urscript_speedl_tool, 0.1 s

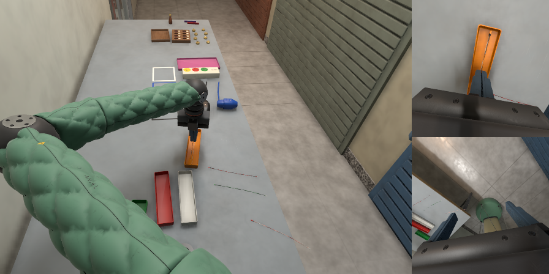R 543 379 406, 0 100 0, 89 0 -45, 110. L -13 693 725, 0 100 1, 100 0 -8, 1. Camera 751, 3 69 73, 100 -5 0

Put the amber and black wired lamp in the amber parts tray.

speedl(in_tool([0.007, -0.003, 0.003, 0.00, 0.00, 0.00]), a=5) # right
rq_move(0) # right
speedl(in_tool([0.002, 0.000, 0.095, 0.00, 0.00, 0.00]), a=5) # left
rq_move(245) # left
